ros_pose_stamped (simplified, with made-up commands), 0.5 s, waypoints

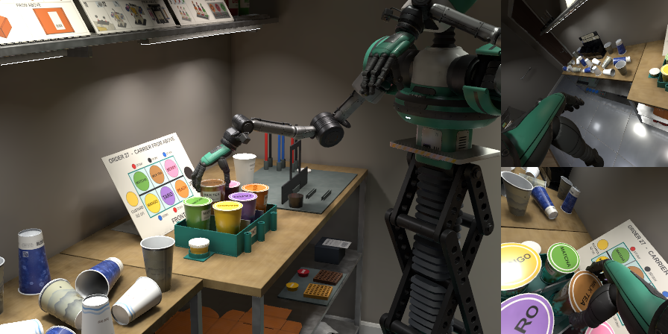R 573 -400 158, 0 1 -100, 95 -30 0, 76, tips 15 3 125, 22 94 125, 4 95 125, -12 91 122, -27 93 108. L 413 178 530, 0 0 -100, -100 0 0, 96, tips 15 12 123, 21 -106 124, 4 -106 125, -13 -107 122, -28 -104 102. Base. Camera 1519 1323 754, -52 -82 -26, -84 54 -1
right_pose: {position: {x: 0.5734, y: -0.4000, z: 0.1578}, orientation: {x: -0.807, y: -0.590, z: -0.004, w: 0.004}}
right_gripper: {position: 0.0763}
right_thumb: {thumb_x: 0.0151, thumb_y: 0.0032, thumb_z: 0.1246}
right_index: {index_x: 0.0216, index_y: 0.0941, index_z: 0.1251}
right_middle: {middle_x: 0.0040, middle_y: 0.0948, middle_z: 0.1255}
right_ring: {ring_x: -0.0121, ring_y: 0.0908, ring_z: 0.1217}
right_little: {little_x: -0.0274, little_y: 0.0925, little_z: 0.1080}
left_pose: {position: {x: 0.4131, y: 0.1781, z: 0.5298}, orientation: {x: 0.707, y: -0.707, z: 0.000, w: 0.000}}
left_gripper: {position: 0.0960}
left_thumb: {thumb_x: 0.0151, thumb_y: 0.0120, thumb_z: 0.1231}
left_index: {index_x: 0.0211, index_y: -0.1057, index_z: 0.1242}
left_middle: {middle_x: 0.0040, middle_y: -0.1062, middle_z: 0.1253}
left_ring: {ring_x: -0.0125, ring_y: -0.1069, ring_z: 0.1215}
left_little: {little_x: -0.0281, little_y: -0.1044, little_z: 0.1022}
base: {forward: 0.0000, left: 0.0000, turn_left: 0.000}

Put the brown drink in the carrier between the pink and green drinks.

right_pose: {position: {x: 0.5734, y: -0.4000, z: 0.1518}, orientation: {x: -0.807, y: -0.590, z: -0.004, w: 0.003}}
right_gripper: {position: 0.0618}
right_thumb: {thumb_x: 0.0169, thumb_y: 0.0515, thumb_z: 0.1163}
right_index: {index_x: 0.0194, index_y: 0.0646, index_z: 0.1243}
right_middle: {middle_x: 0.0045, middle_y: 0.0790, middle_z: 0.1244}
right_ring: {ring_x: -0.0106, ring_y: 0.0819, ring_z: 0.1216}
right_little: {little_x: -0.0278, little_y: 0.0921, little_z: 0.1084}
left_pose: {position: {x: 0.4125, y: 0.1785, z: 0.5299}, orientation: {x: 0.707, y: -0.707, z: 0.000, w: 0.000}}
base: {forward: -0.0004, left: -0.0005, turn_left: 0.001}
